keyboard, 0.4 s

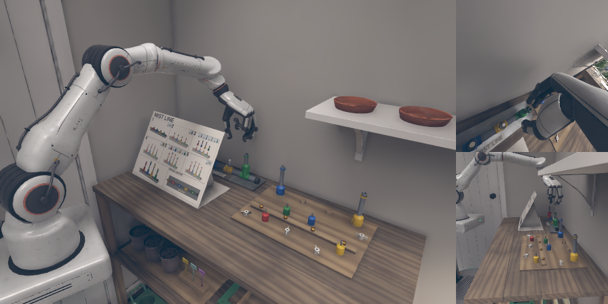R 47 432 1118, -6 100 1, 100 6 -6, 42, tips 21 35 177, 34 98 178, 9 98 178, -14 57 94, -30 56 84. Base. Camera 639, 1 41 91, 100 -2 0

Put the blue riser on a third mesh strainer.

> d74 r2 s61 q5 l1 x1
